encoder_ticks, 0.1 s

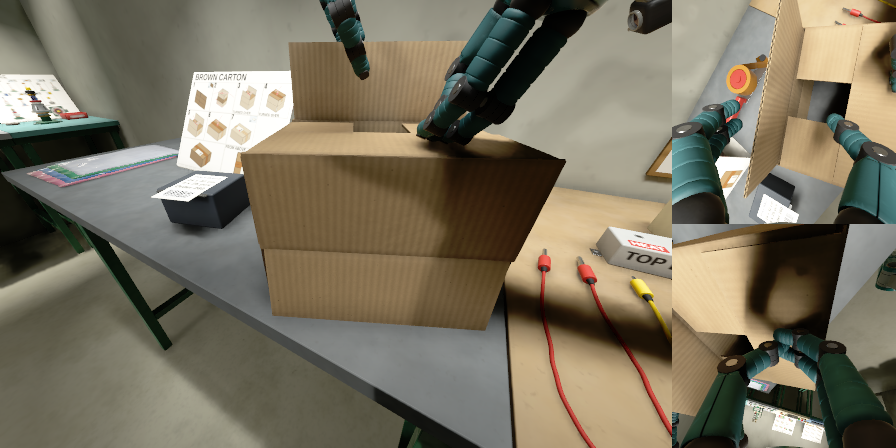R joints 76 54 -49 120 80 -81 -101, 436 -58 212, 24 37 -90, -97 5 -23, 0, tips 0 -2 143, 12 -3 142, -12 0 145. L joints 92 49 -57 93 84 -73 70, 562 30 283, 36 -40 -84, -93 -17 -32, 96, tips 0 57 145, 12 -56 147, -12 -56 147. Torso joints 477. Base. Head 7 32. Camera 196 11 252, 84 10 -53, 11 -99 0
2910,2664,1494,3408,2957,1126,896,0,0,-2,143,12,-3,142,-12,0,145,3093,2604,1398,3112,3002,1221,2849,96,0,57,145,12,-56,147,-12,-56,147,477,0,0,2048,2123,2411

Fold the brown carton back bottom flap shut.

2901,2662,1487,3404,2953,1129,892,0,0,19,130,12,-14,137,-12,-14,136,3081,2610,1394,3144,2984,1226,2872,96,0,57,145,12,-56,146,-12,-56,147,476,0,0,2048,2123,2411
